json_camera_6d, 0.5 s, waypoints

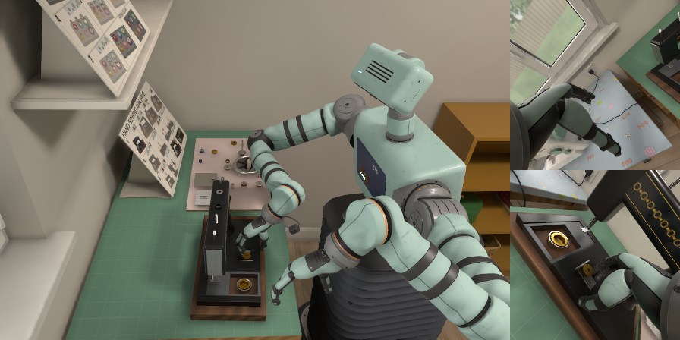R -6 231 1200, -3 81 59, -98 10 -19, 43, tips 13 13 105, 20 71 106, 6 66 105. L 88 225 752, -3 80 59, 98 -9 16, 81, tips 13 10 103, 18 -89 104, 3 -90 105. Base. Camera 966, 3 -81 -59
{"right": {"position": [-0.006, 0.231, 1.200], "rotation": [0.209, 0.583, -0.785, -0.977, 0.098, -0.187], "gripper": 0.043, "thumb": [0.013, 0.013, 0.105], "index": [0.020, 0.071, 0.106], "middle": [0.006, 0.066, 0.105]}, "left": {"position": [0.088, 0.225, 0.752], "rotation": [-0.180, -0.588, 0.789, 0.983, -0.087, 0.161], "gripper": 0.081, "thumb": [0.013, 0.010, 0.103], "index": [0.018, -0.089, 0.104], "middle": [0.003, -0.090, 0.105]}, "base": [0.000, 0.000, 0.000]}

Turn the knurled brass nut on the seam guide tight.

{"right": {"position": [0.014, 0.237, 1.194], "rotation": [0.211, 0.583, -0.785, -0.977, 0.103, -0.186], "gripper": 0.037, "thumb": [0.013, 0.013, 0.105], "index": [0.020, 0.060, 0.104], "middle": [0.005, 0.065, 0.105]}, "left": {"position": [0.089, 0.224, 0.752], "rotation": [-0.181, -0.587, 0.789, 0.983, -0.086, 0.161], "gripper": 0.081, "thumb": [0.013, 0.010, 0.103], "index": [0.018, -0.089, 0.104], "middle": [0.003, -0.090, 0.105]}, "base": [0.000, 0.000, 0.000]}
